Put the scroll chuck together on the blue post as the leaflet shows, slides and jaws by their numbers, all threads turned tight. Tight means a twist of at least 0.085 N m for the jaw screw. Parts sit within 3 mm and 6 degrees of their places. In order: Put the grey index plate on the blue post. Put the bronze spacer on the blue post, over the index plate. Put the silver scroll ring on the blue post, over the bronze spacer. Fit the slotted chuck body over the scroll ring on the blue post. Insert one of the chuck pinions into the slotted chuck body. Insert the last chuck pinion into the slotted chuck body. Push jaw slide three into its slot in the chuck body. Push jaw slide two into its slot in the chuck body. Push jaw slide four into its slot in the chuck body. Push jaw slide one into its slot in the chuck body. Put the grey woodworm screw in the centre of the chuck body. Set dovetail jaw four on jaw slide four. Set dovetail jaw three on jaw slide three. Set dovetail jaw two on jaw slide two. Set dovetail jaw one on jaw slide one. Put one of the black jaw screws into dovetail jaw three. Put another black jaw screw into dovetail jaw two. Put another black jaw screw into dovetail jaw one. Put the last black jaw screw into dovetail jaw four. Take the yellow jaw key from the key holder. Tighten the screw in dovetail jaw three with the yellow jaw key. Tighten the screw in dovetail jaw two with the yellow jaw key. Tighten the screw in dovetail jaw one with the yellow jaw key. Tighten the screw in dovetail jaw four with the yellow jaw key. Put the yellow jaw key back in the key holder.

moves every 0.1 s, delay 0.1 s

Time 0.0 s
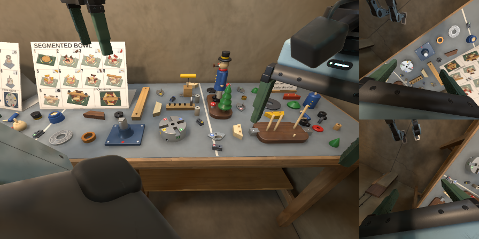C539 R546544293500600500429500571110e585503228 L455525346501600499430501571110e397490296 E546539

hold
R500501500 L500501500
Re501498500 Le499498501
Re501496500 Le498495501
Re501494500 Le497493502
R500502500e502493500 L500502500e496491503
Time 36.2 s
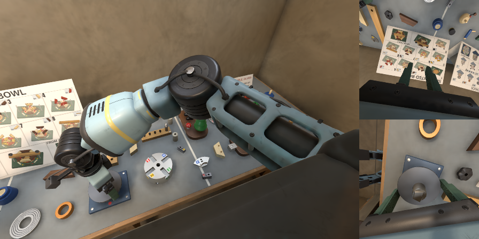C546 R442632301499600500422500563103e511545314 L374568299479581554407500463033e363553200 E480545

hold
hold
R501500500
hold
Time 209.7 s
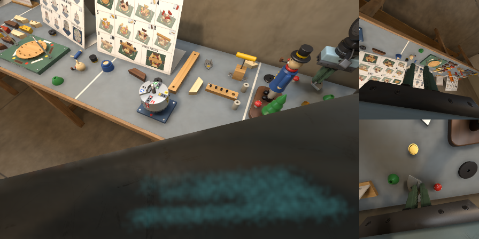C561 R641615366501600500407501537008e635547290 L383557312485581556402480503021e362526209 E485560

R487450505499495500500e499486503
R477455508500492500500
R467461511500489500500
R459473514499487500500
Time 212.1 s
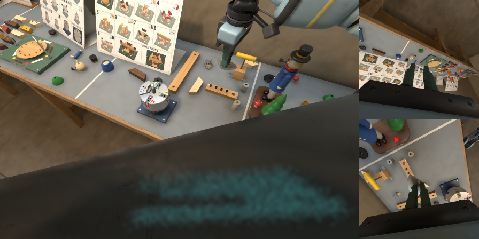C561 R533586344500600500450500414008e605540318 L383558312485582556402480503021e362526209 E485560

R475502473499489500500
R484506483500493500500e492500504
R493510493500497501500e498501501
R498507498
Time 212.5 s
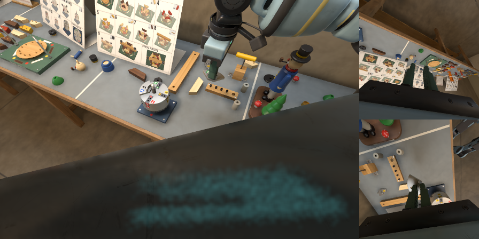C560 R527589338500600500458500409008e602541320 L383558312485581556402480503021e362526209 E485560

hold
hold
hold
hold
B503504500
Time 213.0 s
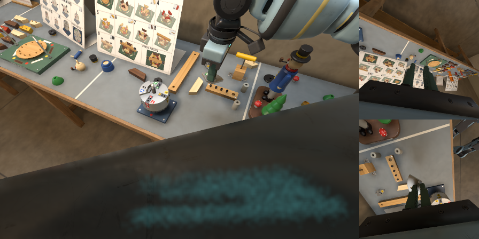C561 R527589338500600500458500409008e602541320 L383558312485582556402480503021e362526209 E485560

B508510500
R498500501500500499500 B513517500
B518523500
B522528500
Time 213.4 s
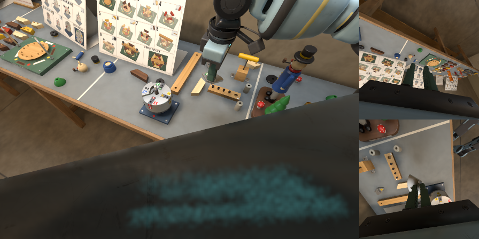C560 R527590338500600500458500409008e599541321 L383557311484581556402479503021e360526210 E485560

B525531499
B527533499
B528534500
B527533500
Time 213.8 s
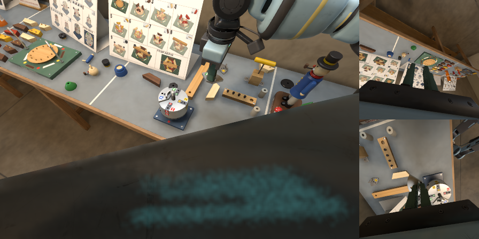C561 R527589338500600500458500409008e599541321 L383557312485581556402480503021e359526210 E485560

B524531500
B521527499
R502499499 B517522499
B513516500
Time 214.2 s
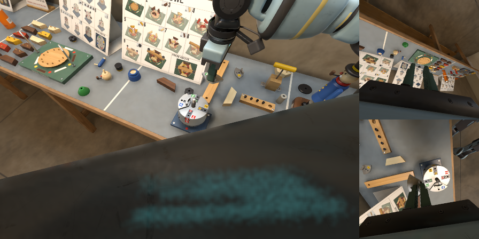C561 R527589338501600500457500410008e601541320 L383558312485582556402480503021e361526210 E485560

B507509500
hold
hold
hold
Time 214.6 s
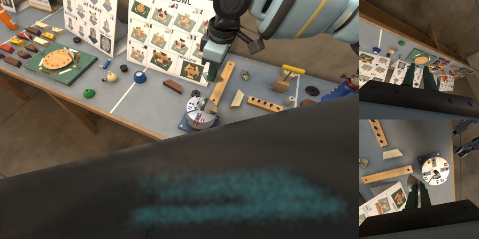C561 R527589338500600500457500410008e602541320 L383558312485582556402480503021e362526209 E485560

hold
hold
hold
hold
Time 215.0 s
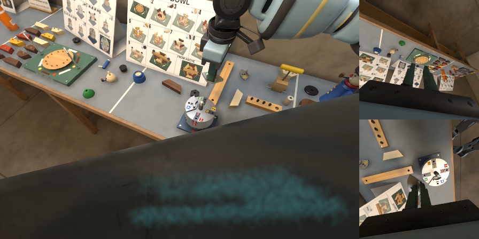C561 R527589338500600500457500409008e601541320 L383558312485582556402480503021e362526209 E485560

hold
R500509499
R499519499
R499523499
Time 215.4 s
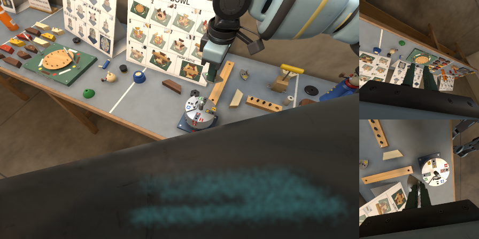C560 R527592338500600500458500409008e601543320 L383558312485581556402480503021e362526209 E485560

R499521499501499500500
R500516499
R500511500500500500500
hold
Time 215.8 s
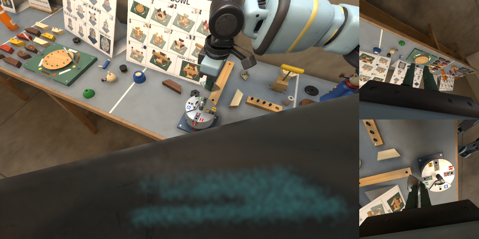C561 R527600337500600501458501409008e601547320 L383558312485582556402480503021e362526209 E485560

R500501500
hold
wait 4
R496501491
R492502482
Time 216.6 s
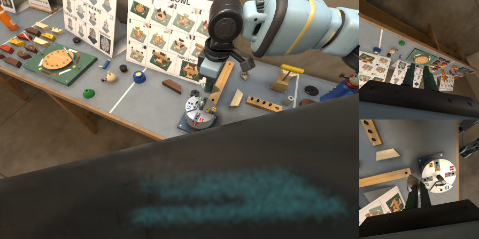C561 R527601337500600500458500409008e601547320 L383558312485582556402480503021e362526209 E485560

R491503480
R493503483
R495506489
R497507494
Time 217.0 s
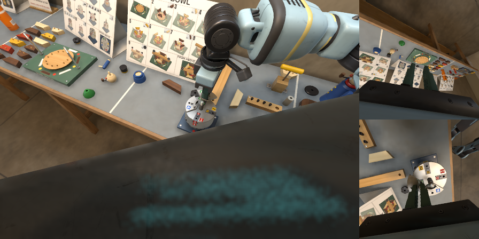C561 R523603329500600501458501409008e599549320 L383558312485582556402480503021e362526209 E485560

R499505498
hold
hold
hold
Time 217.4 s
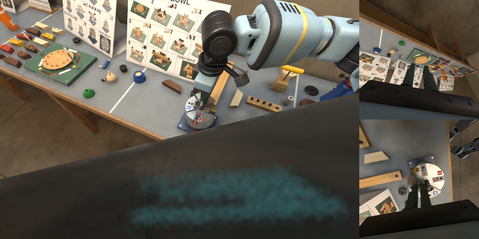C561 R523605328500600500458500409008e599549320 L383558312485582556402480503021e362526209 E485560

R500501500500499500500
R501502500
R501504500
R500505500
R500505500
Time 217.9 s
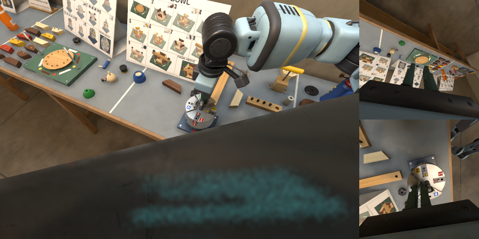C561 R523606328500600500459500409008e599550320 L383558312485582556402480503021e362526209 E485560

R500504500
R500503500
R500500500
hold
hold
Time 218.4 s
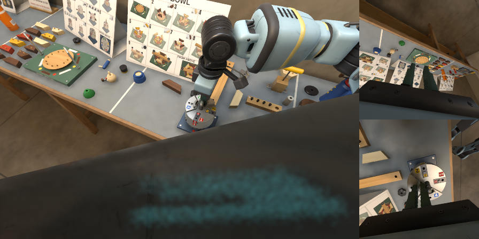C560 R523607329500600500459500409008e599551320 L383558312485582556402480503021e362526209 E485560

hold
hold
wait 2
R500500500500500500510
R500500500500500500503
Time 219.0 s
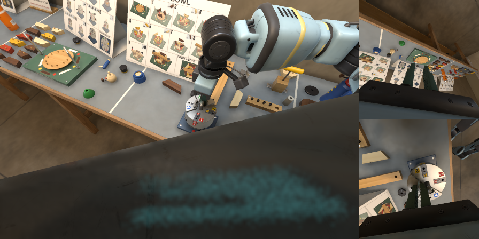C561 R523607328500600500459500409008e599550320 L383558312485582556402480503021e362526209 E485560

hold
hold
hold
hold
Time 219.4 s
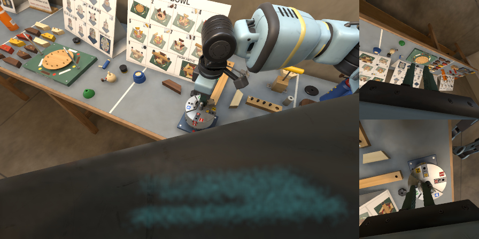C561 R523607329500600500459501409011e599550320 L383558312485582556402480503021e362526209 E485560

hold
hold
hold
R500494501
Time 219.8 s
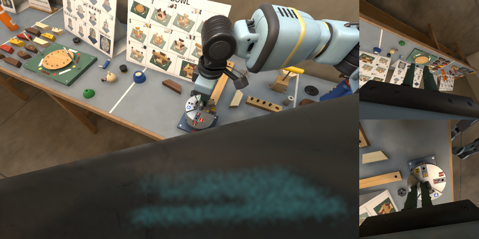C561 R523607328500600500459500409011e599550320 L383558312485582556402480503021e362526209 E485560

R502487502
R508481509500504500500
R516481517500508500500
R525489526500513500500
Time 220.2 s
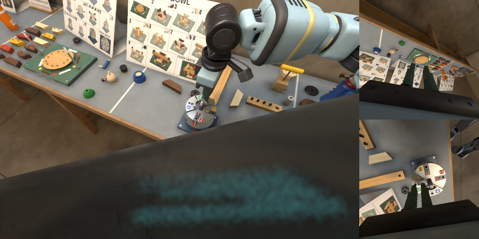C560 R527600332500600500454500411011e602547319 L383558312485581556402480503021e362526209 E485560

R532500533500516500513
R534506536500518500500
R534506537500518500500
R534505537500518500500e513498492
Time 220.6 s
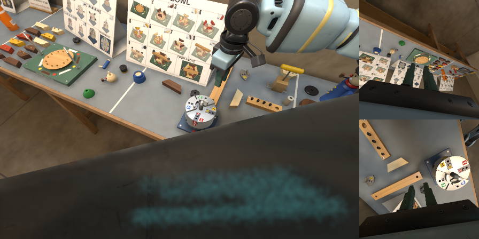C561 R540601347500600500433500426024e610548315 L383558312485582556402480503021e362526209 E485560

R534506536500518500500e510497494
R535506536500518500500
R535506537501518500500
R534506537501518500500
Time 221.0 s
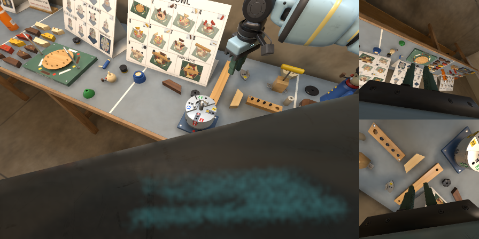C561 R555603363500600500415500447024e613547313 L383557311485581556402480503021e362526209 E485560

R534506536500518499500
R534505536500518499500
R534506536501518500500
R533510536501517500500
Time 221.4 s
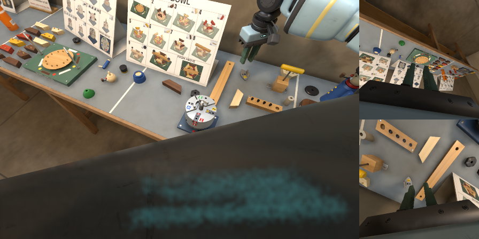C561 R570606379500600500404500472024e611548314 L383557311485582556402480503021e362526209 E485560

R531514534500516499500
R522521525500512499500e483505509
R513527515501508500500e487507506
R506524507
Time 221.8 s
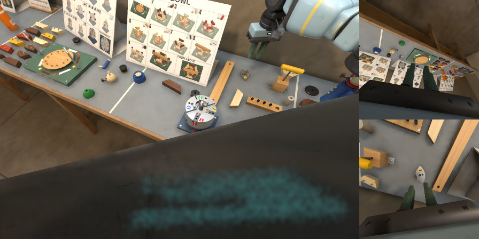C561 R580615390500600499400500491024e604551318 L383558311485582556402480503021e362526209 E485560

R502516503
R500509501
R499503500
hold
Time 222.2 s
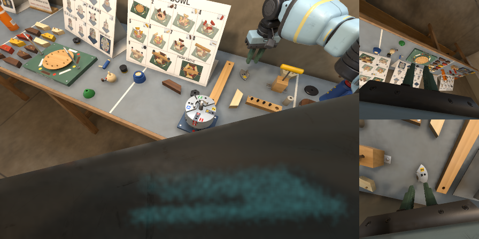C561 R581619391500600500400500491024e602553318 L383558312485582556402480503021e362526209 E485560

hold
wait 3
R500510497
R500521493500501500500
R500525492
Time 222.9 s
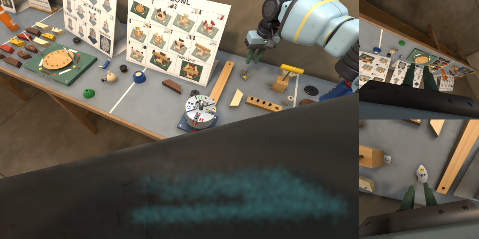C560 R581622390500600500400500491024e603555318 L383558312485581556402480503021e362526209 E485560

R501522495
R500517497499500500500
R500512499
R500506500
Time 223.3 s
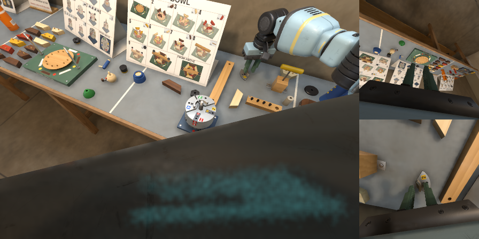C561 R581631388501600499400500492024e603559317 L383558312485582556402480503021e362526209 E485560

hold
hold
R500500500501500500476
hold
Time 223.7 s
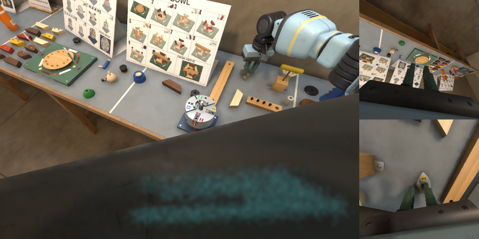C561 R581632388500600499400500492022e603559317 L383558312485581556402480503021e362526209 E485560

hold
hold
hold
hold
R499486500
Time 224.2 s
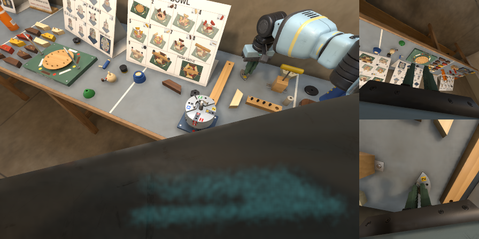C561 R581632388501600499400501492008e603559317 L383558312485582556402480503021e362526209 E485560

R498471499500499499500
R492460494500491500500
R483460486499482500500e513481496
R475469479499474500500e512484495
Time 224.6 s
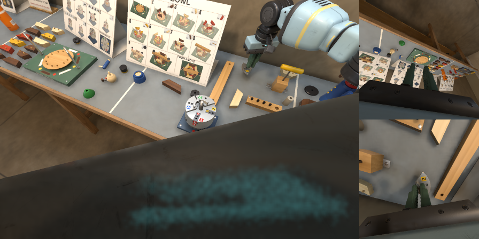C561 R577617385501600500402501479008e608552316 L383558312485582556402480503021e362526209 E485560

R469480474500468500500e510490495
R467484473500465500500
R466485472499464500500
R466485472499464500500
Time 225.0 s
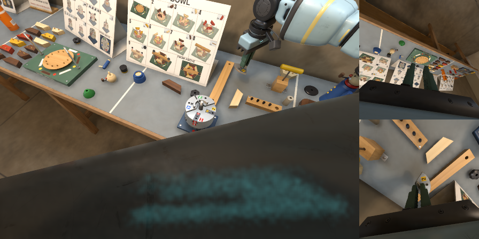C561 R563609374501600500425501434008e611549314 L383558312485582556402480503021e362526209 E485560

R466485473499464501500
R466484473499465501500
R466484473499465500500e494493505
R466485472500465500500e492492506
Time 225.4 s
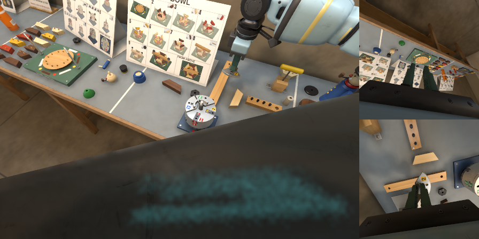C561 R549603362501600500470500405008e609547315 L383558312485582556402480503021e362526209 E485560

R466485472500465500500e490494507
R466484472499465500500e487494508
R466485473499465500500e484495509
R466484473499465501500e481494510
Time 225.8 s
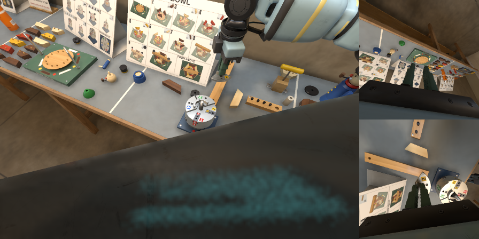C561 R534596350501600500522500403008e604544318 L383558312485581556402480503021e362526209 E485560

R467485472499465500500e481494510
R467485473500465500500e478494510
R466484473500465500500e475493510
R466484473499465500500e473493510
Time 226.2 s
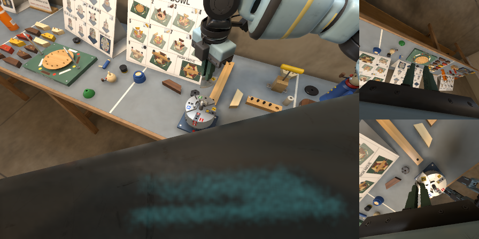C561 R518589336501600500573499432008e594542323 L383558312485581556402480503021e362526209 E485560

R467486473499465500500e471493510
R467485473500466500500
R469486474500467500500
R473488478499472500500
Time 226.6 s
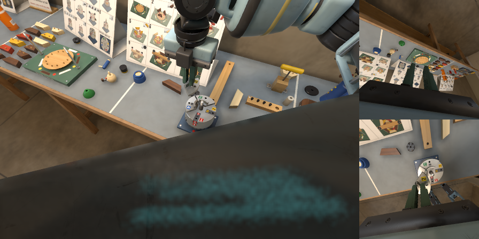C561 R506583326501600500596499471008e581539326 L383558312485582556402480503021e362526209 E485560

R479493483499478500500
R487502489500486501500
R494508495500493501500
R498507498
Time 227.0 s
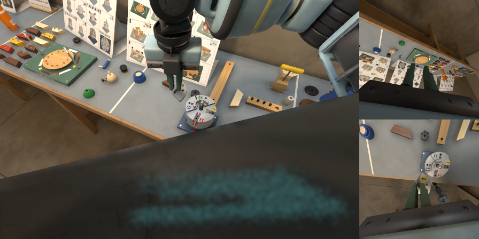C561 R500583321501600499600499494008e575539327 L383558312485582556402480503021e362526209 E485560

hold
R500500500
hold
B500500499
B500500491
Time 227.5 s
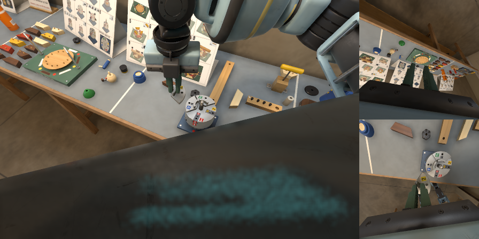C561 R499584321501600499600499494008e575540328 L383558312485582556402480503021e362526209 E485560

B500499475
B501499458
B501499444
B501498436
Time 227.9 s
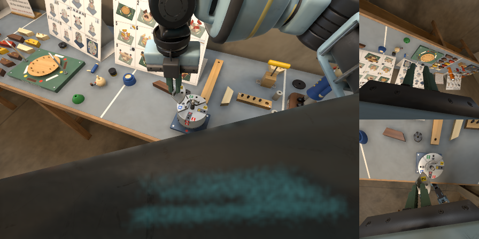C561 R499584321501600499600499494008e575540327 L383558312485582556402480503021e362526209 E485560

B501498434
B502498438
B501499447
B501499461
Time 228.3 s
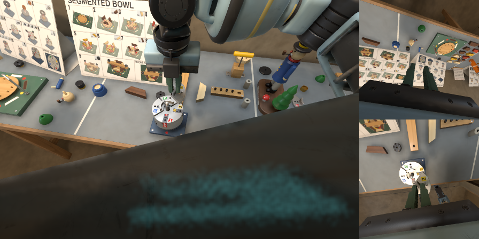C561 R499584320501600499600499494008e575539327 L383558312485582556402480503021e362526209 E485560

B500499478
hold
hold
hold
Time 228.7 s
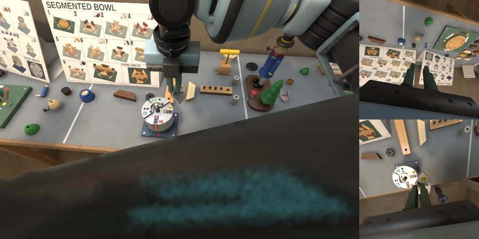C561 R499584321501600499600499494008e575540327 L383558312485582556402480503021e362526209 E485560

hold
hold
hold
hold
hold
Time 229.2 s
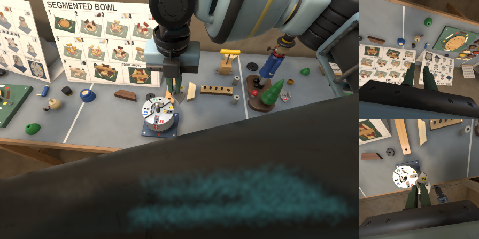C561 R499584321501600499600499494008e575540327 L383558312485582556402480503021e362526209 E485560

R501513499
R503527498
R503534498
R501531500
